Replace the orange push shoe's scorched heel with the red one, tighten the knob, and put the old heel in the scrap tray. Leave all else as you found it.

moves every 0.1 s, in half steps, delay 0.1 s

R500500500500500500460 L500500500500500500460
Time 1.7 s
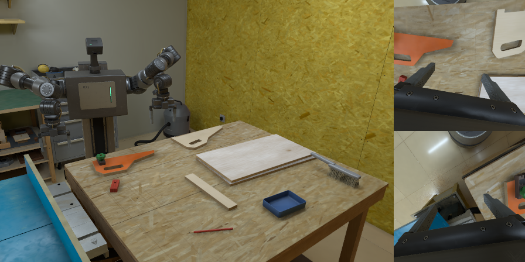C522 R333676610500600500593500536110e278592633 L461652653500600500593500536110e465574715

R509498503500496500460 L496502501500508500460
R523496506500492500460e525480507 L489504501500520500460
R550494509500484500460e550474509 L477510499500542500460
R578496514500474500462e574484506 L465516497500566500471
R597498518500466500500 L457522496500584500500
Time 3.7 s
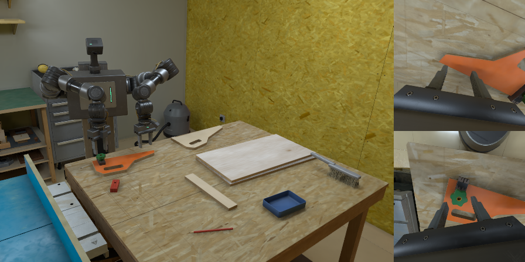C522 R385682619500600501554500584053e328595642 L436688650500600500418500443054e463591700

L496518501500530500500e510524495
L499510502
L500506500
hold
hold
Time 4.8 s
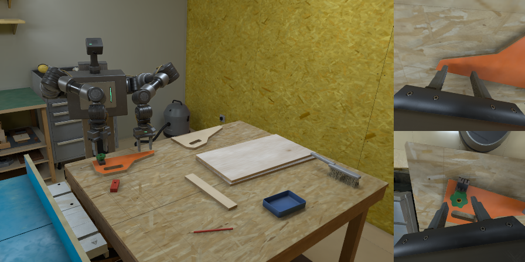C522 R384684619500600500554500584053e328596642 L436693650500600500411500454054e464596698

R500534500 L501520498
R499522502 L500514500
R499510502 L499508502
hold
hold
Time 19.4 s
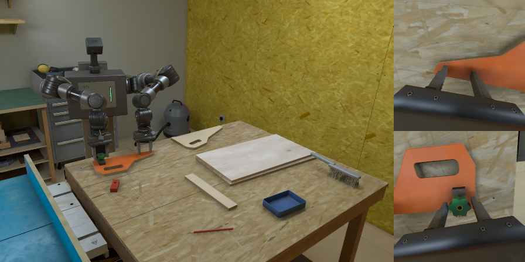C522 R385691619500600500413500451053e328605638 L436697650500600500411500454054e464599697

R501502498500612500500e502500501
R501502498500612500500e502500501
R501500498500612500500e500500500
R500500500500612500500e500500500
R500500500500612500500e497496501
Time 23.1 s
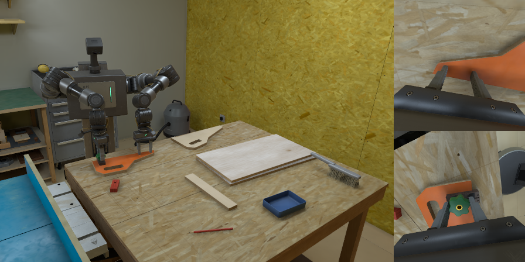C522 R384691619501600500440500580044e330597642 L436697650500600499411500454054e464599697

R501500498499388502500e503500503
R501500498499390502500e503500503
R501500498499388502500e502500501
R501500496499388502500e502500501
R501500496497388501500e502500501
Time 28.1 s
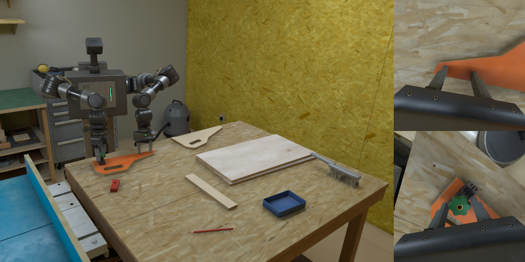C522 R384691619500600499532501595053e329604639 L436697650500600500411500454054e464599697

R501500498501612498500
R501500498500614500500e498514495
R501502498500604500500e501506498
R501502498500566500500
R500500500
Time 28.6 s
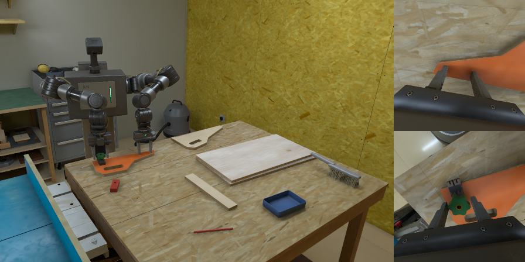C522 R384691619500600499596500526053e328606638 L436697650500600500411500454054e464599697

hold
hold
R501502498500500500483
hold
hold
hold
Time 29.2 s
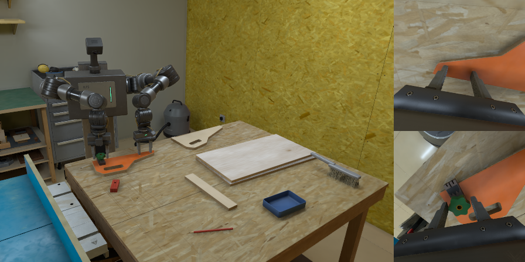C522 R384691619500600499598500522052e328606638 L436697650500600500411500454054e464599697

hold
hold
R503500499502494501500
R503500499502468501500
R503500499500436500500e502482507
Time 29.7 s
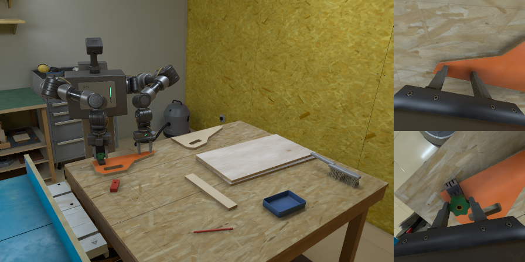C522 R384691619500600500596500526044e328606638 L436697650500600500411500454054e464599697

R500500500500410500500
R500500500502396501500
R500500500502388501500e508472513
R501500498500388500500
R501500498499388502500
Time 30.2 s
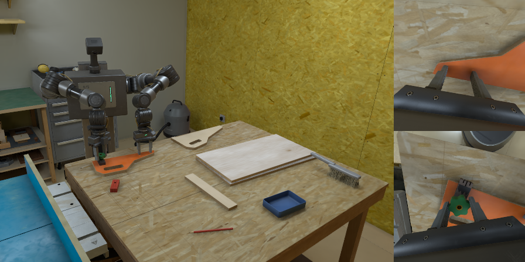C522 R384691619500600500540500592044e329601640 L436697650500600500411500454054e464599697

R501500498499388502500
R501500498499388502500e506488508
R501500498499388502500e505498504
R501500498499388502500e503500503
R501500498499388502500e503498503
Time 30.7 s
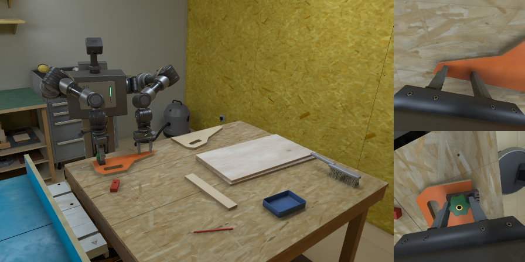C522 R384691619501600500433500574044e330597642 L436697650500600500411500454054e464599697

R501500498499388502500e503498503
R501500498499388502500e503498503
R501500498499388502500e502502501
R501500498500388500500
R501500498498386499500e503494503
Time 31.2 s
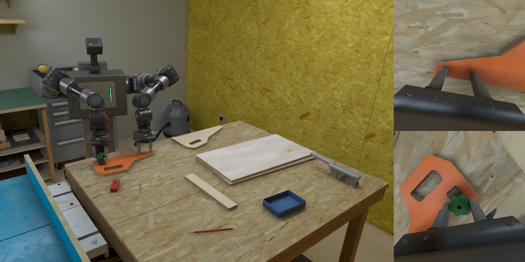C522 R384691619500600501402500479044e330596643 L436697650500600500411500454054e464599697

R501500498497388501500e502500501
R501500498500388500500e500500500
R503500499498386499500e500500500
R503500499498386499500e502498501
R503500499500388500500e502500501
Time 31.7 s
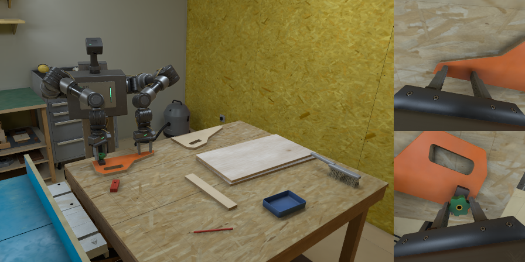C522 R384691619500600500470500405044e330596643 L436697650500600500411500454054e464599697

R503500499500388500500e500500500
R503500499500390500500e498502499
R503500499500388500500
R503500499500388500500e498500499
R503500499500388500500e495504496
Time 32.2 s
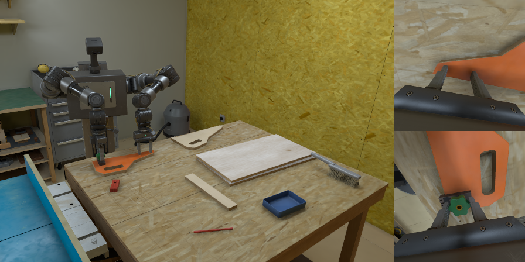C522 R384691619500600500567500426044e331596643 L436697650500600500411500454054e464599697

R503500499500388500500
R503500499500388500500
R503500499500394500500
R503500499500434500500
hold
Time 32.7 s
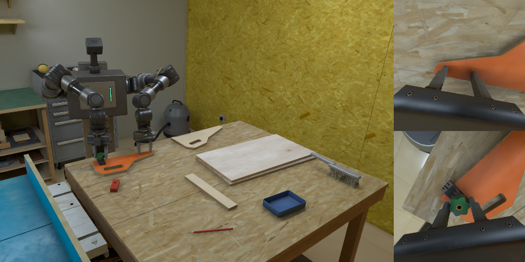C522 R384691619500600500600500505044e332593645 L436697650500600500411500454054e464599697

hold
hold
R503500499500508500510
R503500499500516500509
R503500499501518498500
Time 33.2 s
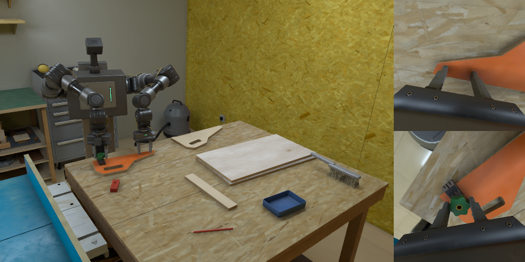C522 R385690619500600500600500504054e332592646 L436697650500600500411500454054e464599697

R500502500500526500500
R498502499500558500500
R500502500500592500500
R501500498500608500500
R501500498500612500500
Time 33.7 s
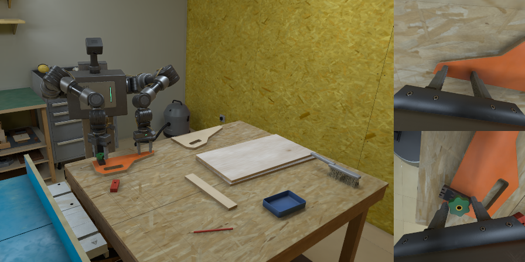C522 R385691619500600500583500445053e330596643 L436697650500600500411500454054e464599697

R501502498500612500500
R500502500500612500500
R501500498500612500500
R501500498500612500500
R501502498500612500500e498512495
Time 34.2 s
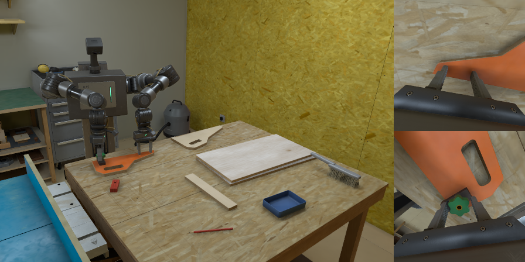C522 R384690619500600500504500400053e329602640 L436697650500600500411500454054e464599697

R500502500500610500500
R502500501500612500500e501506498
R501502498500614500500e501496503
R503502499500612500500e499496502
R500502500500612500500e498500499
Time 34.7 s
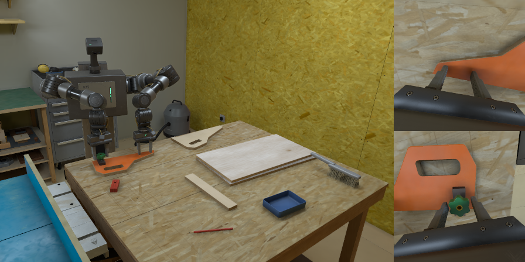C522 R384691619500600500410500455053e329604639 L436697650500600500411500454054e464599697

R501500498500612500500e500498500
R501500498500612500500e500500500
R503500499500612500500e500502500
R500502500500612500500e500500500
R500502500500614500500e500500500
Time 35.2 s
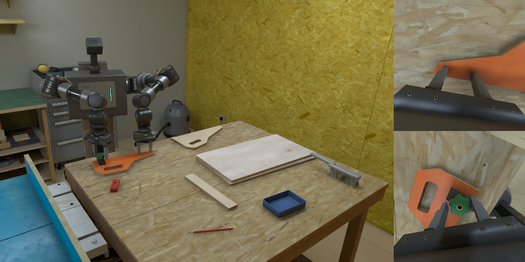C522 R384691619500600500417500555053e328604639 L436697650500600500411500454054e464599697

R501500498500612500500e500500500
R501500498500612500500e502498501
R501502498500604500500
R500502500500566500500
hold
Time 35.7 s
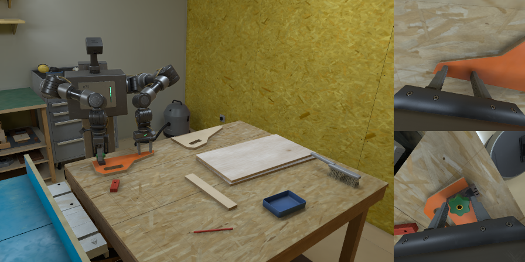C522 R384691619500600500492500600053e328606638 L436697650500600500411500454054e464599697

R501500498
hold
R503500499500500500460
R501500498500500500460
R500500500500500500460
R500502500500500500460
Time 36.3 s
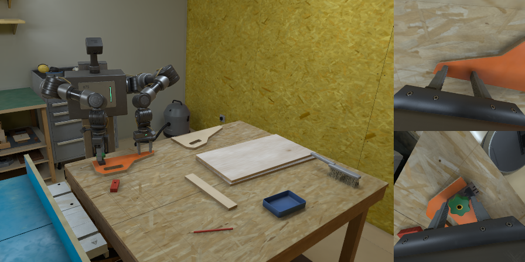C522 R385691619500600500494500600048e328606638 L436697650500600500411500454054e464599697

R501502498500500500490
R501502498500500500490
R501502498500494500490
R501502498500460500500e502488505
R501502498500422500500
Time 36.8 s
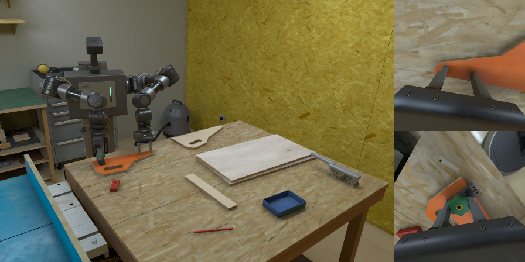C522 R384690619500600500481500598041e328604638 L436697650500600500411500454054e464599697

R501502498500400500500
R501502498500390500500e508472513
R501502498500386500500
R501502498500388500500
R501502498499388502500
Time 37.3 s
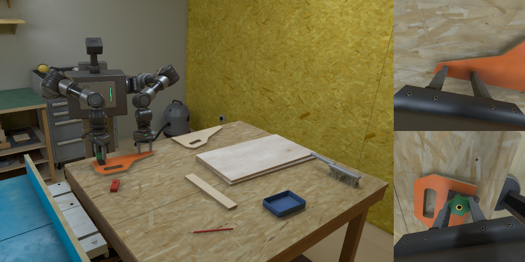C522 R384690619500600500407500538041e329598642 L436697650500600499411500454054e464599697

R503502499499388502500e509486511
R501502498500388500500e503496503
R501502498500390500500e499504497
R501502498500390500500e499504497
R501502498500388500500e501502498
